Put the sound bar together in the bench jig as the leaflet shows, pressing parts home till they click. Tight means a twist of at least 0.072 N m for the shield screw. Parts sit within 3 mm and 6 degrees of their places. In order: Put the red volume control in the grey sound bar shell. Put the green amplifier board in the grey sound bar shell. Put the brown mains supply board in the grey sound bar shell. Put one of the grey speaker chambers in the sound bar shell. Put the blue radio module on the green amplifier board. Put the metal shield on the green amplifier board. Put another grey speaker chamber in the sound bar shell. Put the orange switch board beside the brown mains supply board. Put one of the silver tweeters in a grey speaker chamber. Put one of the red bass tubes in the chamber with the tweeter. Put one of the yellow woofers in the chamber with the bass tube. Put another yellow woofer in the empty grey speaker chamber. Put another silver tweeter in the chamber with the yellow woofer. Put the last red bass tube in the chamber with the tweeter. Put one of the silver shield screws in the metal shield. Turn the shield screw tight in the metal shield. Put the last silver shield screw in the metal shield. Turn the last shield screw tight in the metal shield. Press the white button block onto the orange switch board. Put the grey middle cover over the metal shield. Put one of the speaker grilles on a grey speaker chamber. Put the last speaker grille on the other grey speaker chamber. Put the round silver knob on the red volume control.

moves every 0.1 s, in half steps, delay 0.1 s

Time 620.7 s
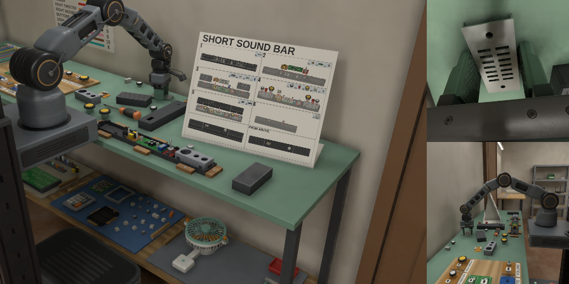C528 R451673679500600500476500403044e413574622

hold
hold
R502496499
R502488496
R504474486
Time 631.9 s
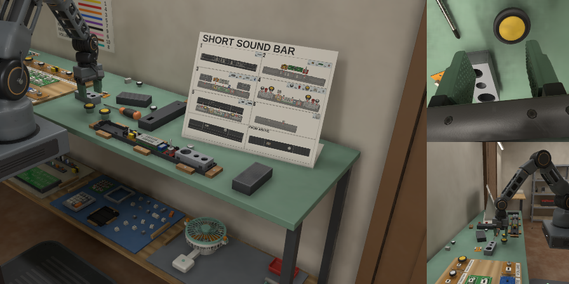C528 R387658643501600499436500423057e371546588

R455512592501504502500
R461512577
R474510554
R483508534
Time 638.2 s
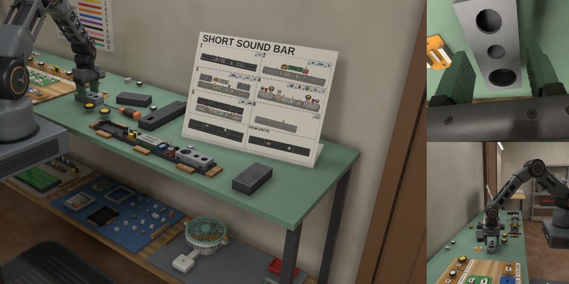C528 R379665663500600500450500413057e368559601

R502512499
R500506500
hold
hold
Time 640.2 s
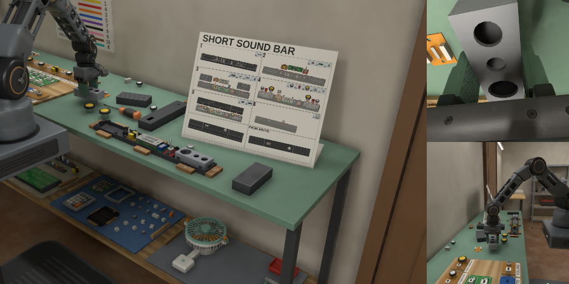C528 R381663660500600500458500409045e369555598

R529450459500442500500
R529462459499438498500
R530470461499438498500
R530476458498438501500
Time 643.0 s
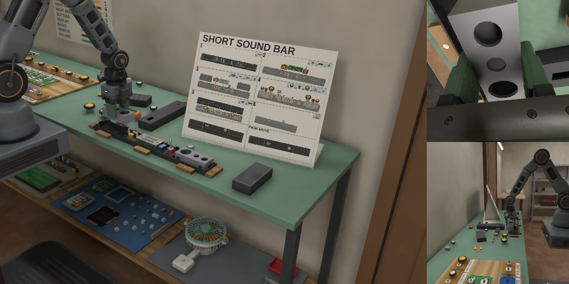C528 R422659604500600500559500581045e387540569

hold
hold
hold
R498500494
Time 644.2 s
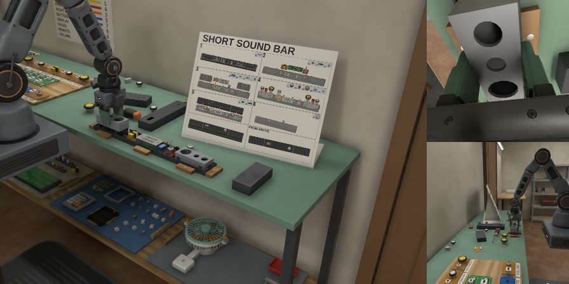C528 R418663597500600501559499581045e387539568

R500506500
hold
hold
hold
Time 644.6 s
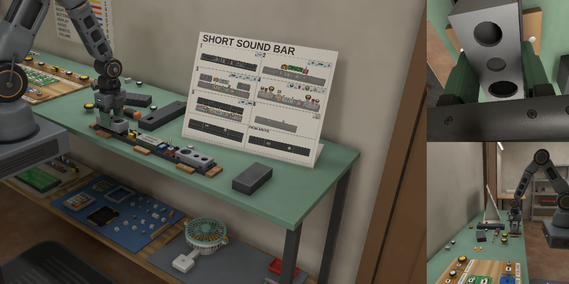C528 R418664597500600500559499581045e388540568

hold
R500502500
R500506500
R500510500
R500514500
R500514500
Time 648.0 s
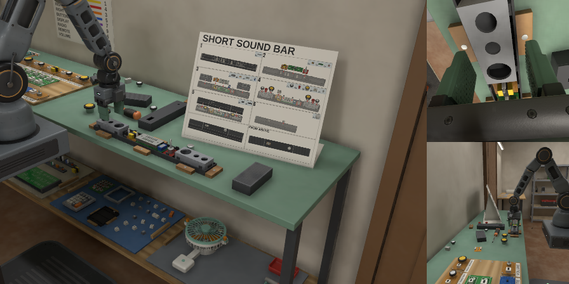C528 R417659600500600501558499582056e385538567

R478496579498496501500
R474496592498494501500
R470498598500494500500
R470502598502494499500
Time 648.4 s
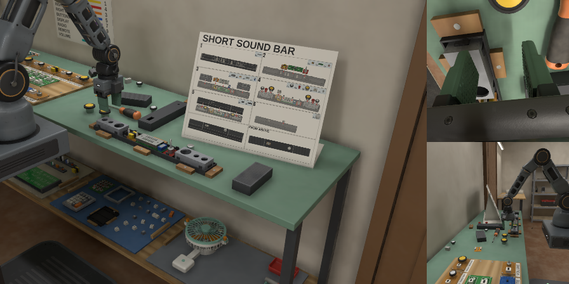C528 R412658618500600499555501584050e382541574

R472502599501494502500
R472502599501494502500
R470504600502494499500
R469504599502494499500
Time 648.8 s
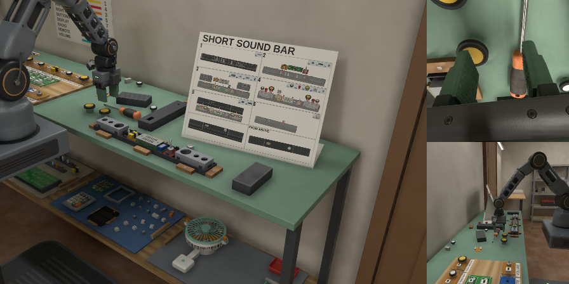C528 R405659639500600500551500586050e380547585

R472504599500494500500
R472504599501494502500
R472506599501492502500
R471508595500494500500
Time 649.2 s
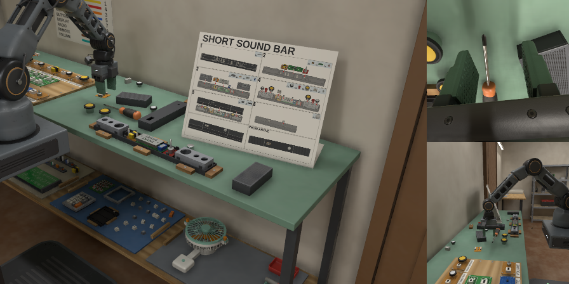C528 R398660661500600499547501588050e377556596

R475510584502496499500
R481510569502496499500
R487508548
R492506529501498502500
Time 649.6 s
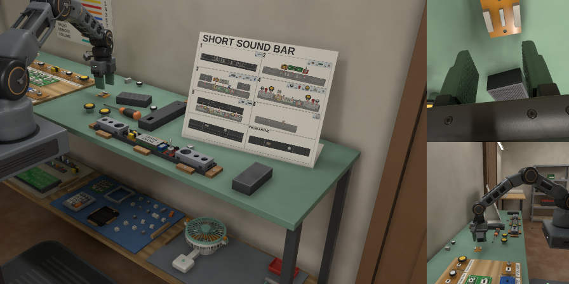C528 R393662677500600499544501590050e375568606

R496504514
hold
hold
hold
R500504500
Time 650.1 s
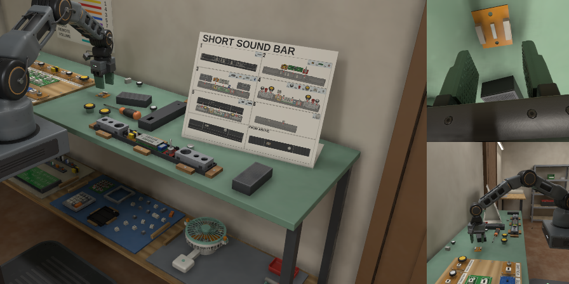C528 R392662680500600500543500590050e374572608

R496512501
R491524502
R490532503500498500500
R490534503
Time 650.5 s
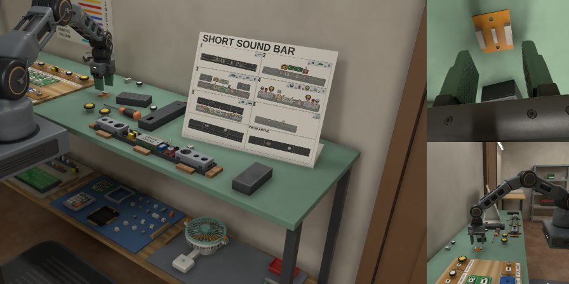C528 R391665680500600500543500590050e374573609

R491532502
R494524502
R497516500
hold
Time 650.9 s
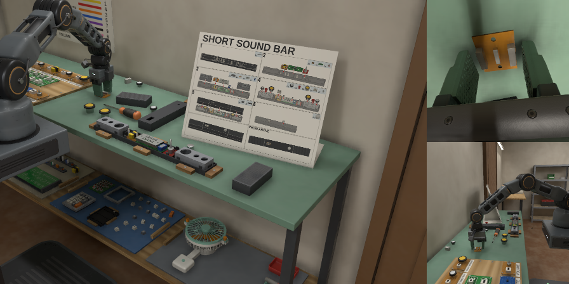C528 R390671681500600500542501591050e374577611

hold
R500500500
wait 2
R500502500500500500460
R500502500500500500460
R500502500500500500460
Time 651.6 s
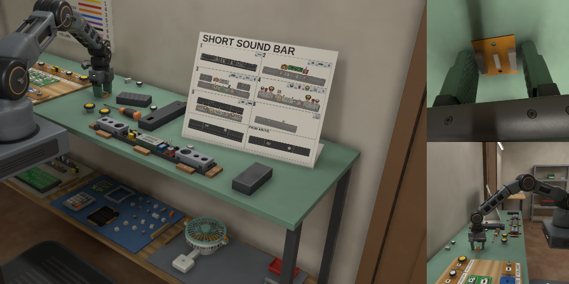C528 R389673681500600500542500591050e374578611

R499500498
R500494497
R504486492500500500460
R512474480500502500490
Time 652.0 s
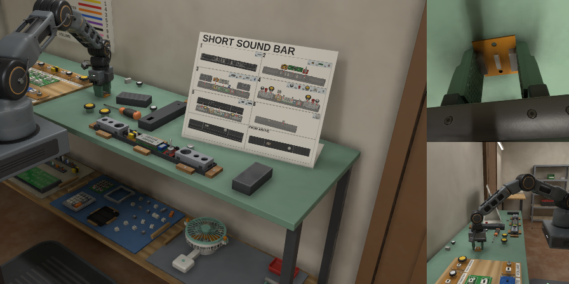C528 R389672680500600500542500591038e374577611

R520464464500502500490
R530458441500502500490
R539458423500504500500
R543464410500506500500
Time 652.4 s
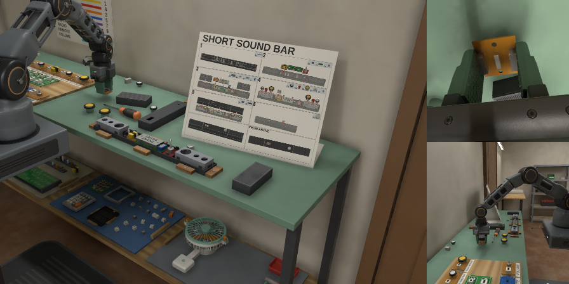C528 R394665671500600500544500590038e375567605

R546472404500506500500
R547478401
R548482400497504500500
R548484400497506500500
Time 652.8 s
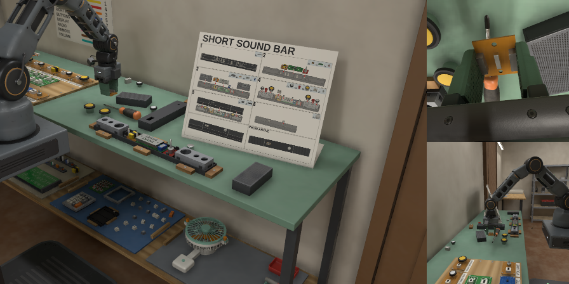C528 R403659653500600501547499588038e379553593

R548486400500506500500
R548490400500506500500
R548492400497506500500
R548494400497506500500
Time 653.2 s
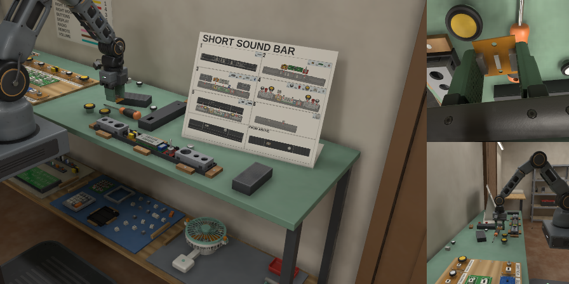C528 R415656629500600501551500586038e383545581

R548494400500506500500
R550498399500504500500
R550502399499504498500
R550508402497506500500
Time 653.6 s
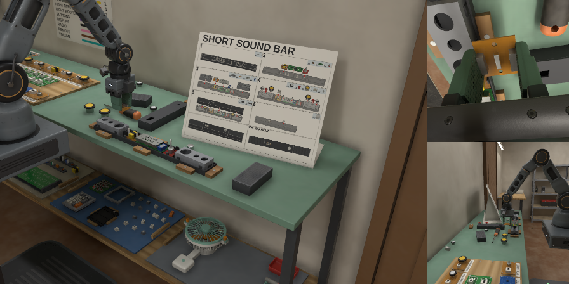C528 R426655607500600501554500584038e387540570

R548514406498506501500
R542520415500504500500
R535522429499504498500
R524520453
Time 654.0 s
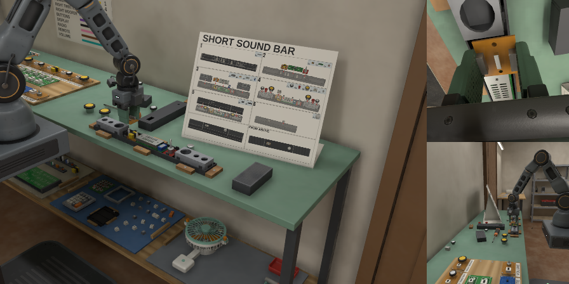C528 R434658590499600500557500582038e392540562

R513516474
R507510489500500500500
R505504496
hold
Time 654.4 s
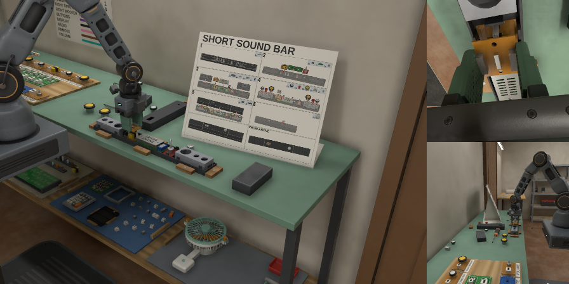C528 R438661583500600500558500581038e396541560

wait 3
R500502500
R500504500
R500506500
R500510500
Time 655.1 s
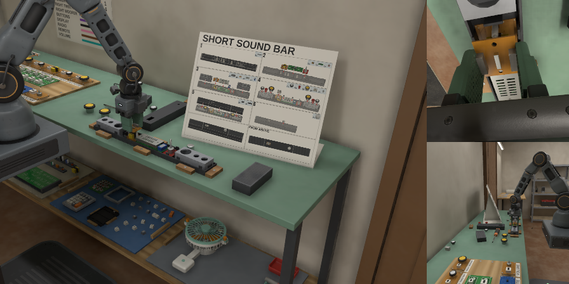C528 R438662582500600500558500581038e396542560

R500512500502500499500
R500514500
R500512500
R500508500
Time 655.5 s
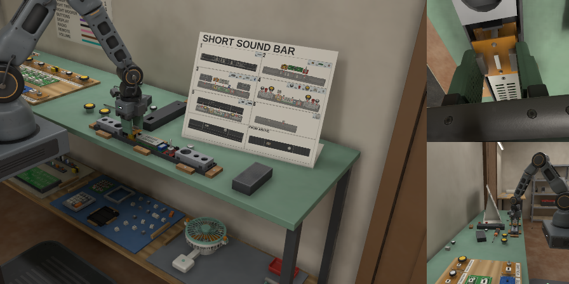C528 R438664582500600501558499581038e398543561

R500506500
R500506500
hold
hold
R500506500500500500510
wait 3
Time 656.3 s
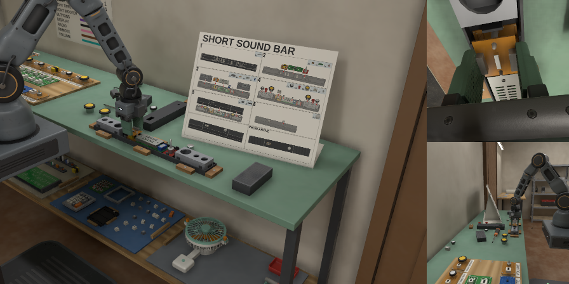C528 R438665582501600501558499581038e398543561

hold
hold
R500498500
R500494500
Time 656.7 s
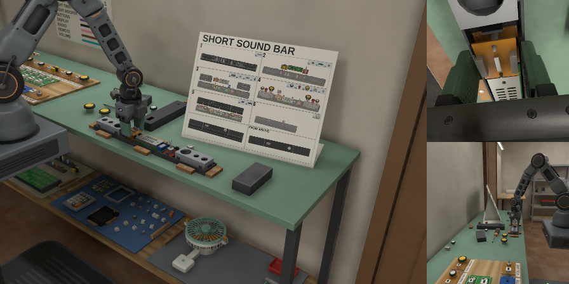C528 R438666582501600501558499581048e399544561

R500488500
R500480500
R500478500
R500476500
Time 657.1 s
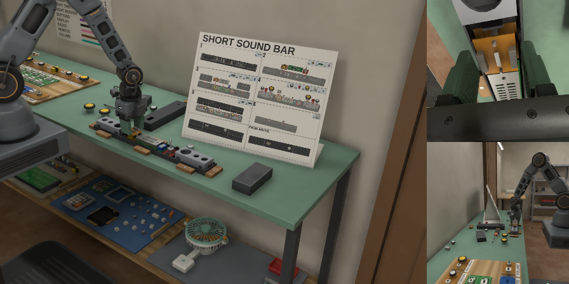C528 R438664582501600501558499581048e397542561

R500480500
R500484500
R500492500
hold
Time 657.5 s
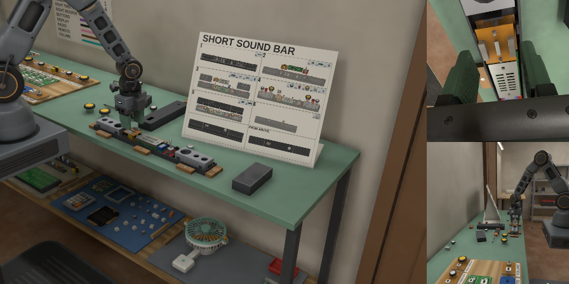C528 R438659582501600501558499581048e394540559

hold
hold
R502498509
R503496520498500501491
R508494539
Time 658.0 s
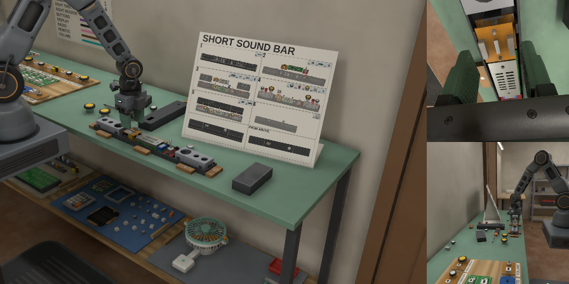C528 R438659583501600501558499581048e394540559

R512494557
R514496576
R518500590
R520502596
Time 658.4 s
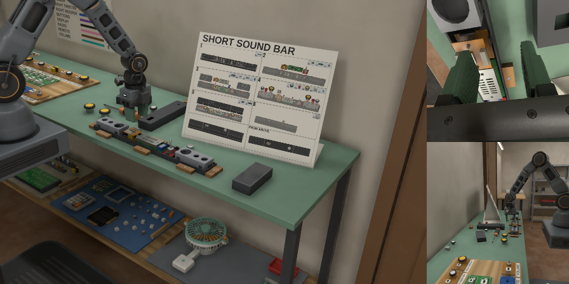C528 R440657595500600500558500581047e395543565

R520504596
R520506596
R520508599
R520510596
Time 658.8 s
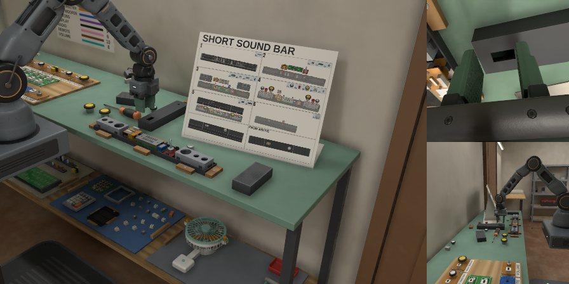C528 R445658616500600499558501581039e398550575

R519512592
R518512580
R512512567
R509510547
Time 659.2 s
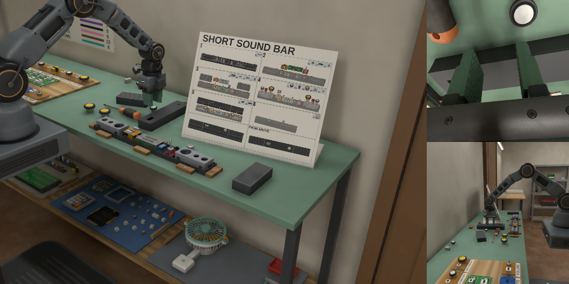C528 R448660635500600499558501581039e401561586

R507508528
R504504512
hold
hold
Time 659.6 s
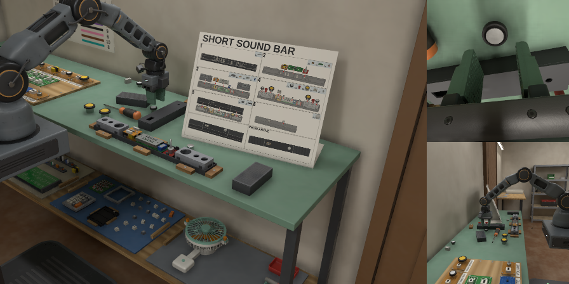C528 R450662642500600500558500581039e402566590

R497504502
R494510502
R491516505
R491522505
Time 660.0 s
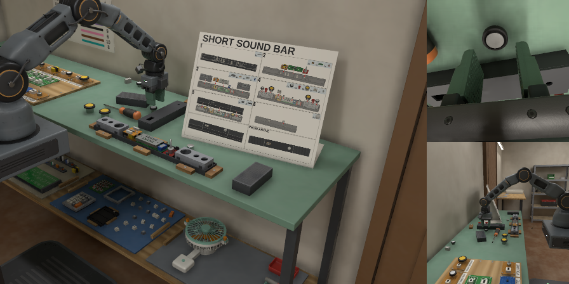C528 R449664643500600500558500581039e402567590

R491526505
R492526503
R495518504
R498510501
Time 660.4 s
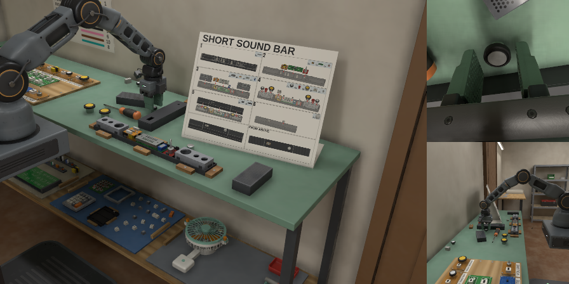C528 R447669644500600500558500581039e402569592

R500504500
hold
hold
R500500500
hold
hold
R500500500500500500461
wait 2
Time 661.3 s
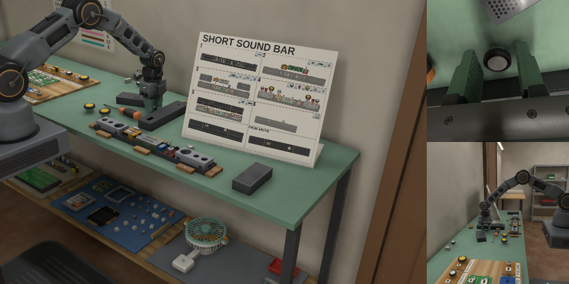C528 R447670644500600500558500581039e403570592

hold
hold
hold
hold
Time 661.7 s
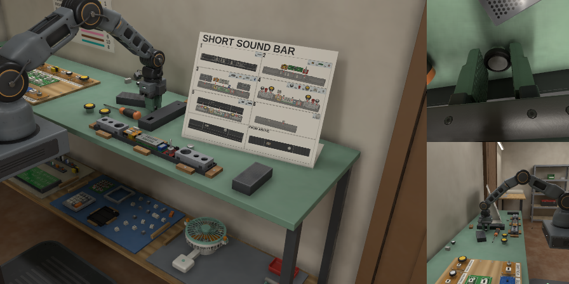C528 R447670644500600500558500581027e403570592

hold
R500496500
R499490498
R493480491
R482468481
R470456465
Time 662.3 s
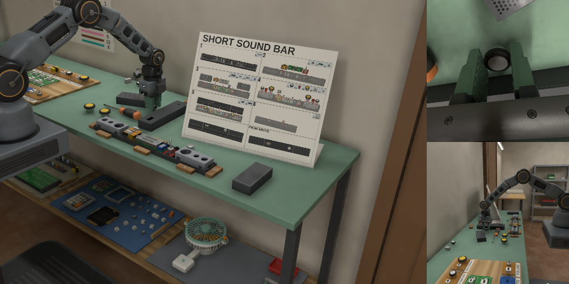C528 R446668643500600500558500581027e402568591

R456450451
R444454440
R437462430
R432472424
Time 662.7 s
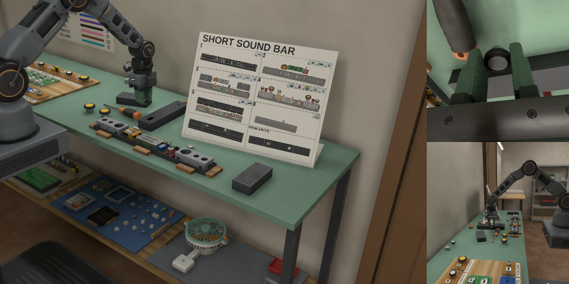C528 R439659635500600500558499581027e395554584

R429480424
R429492424
R429504424
R437514430
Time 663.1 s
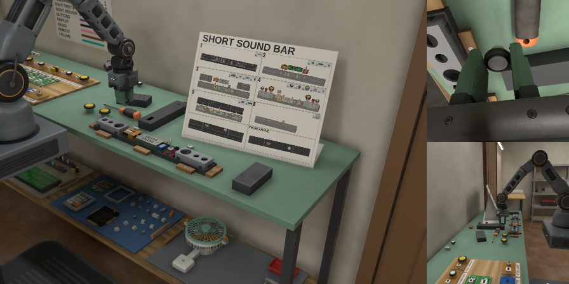C528 R423654617500600500558500581027e386541573

R447520443
R462522459
R479520476
R490514487
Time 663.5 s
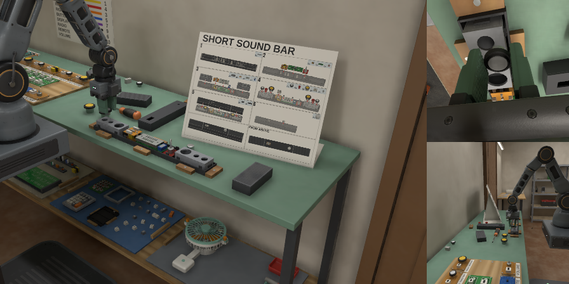C528 R412657605500600500558500581027e381537568

R496506495500502500500
R499502498
hold
R500500500
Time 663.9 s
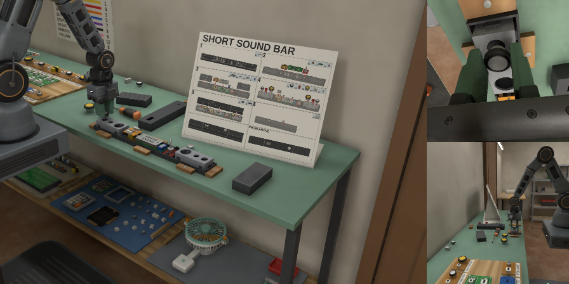C528 R410659603500600500559500581027e381538568

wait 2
R500500500
R497502500
R497504500
R497506500
R500508500
R500508500
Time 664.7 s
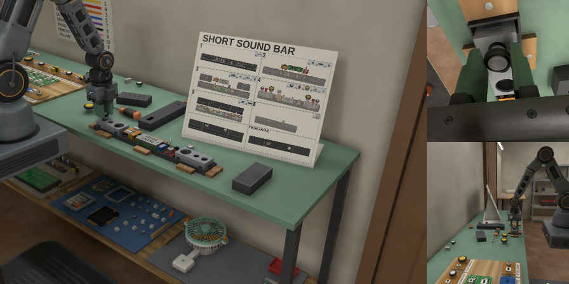C528 R410660603500600500559500581027e381538569

R500506500
R500504500
R500504500
R500502500
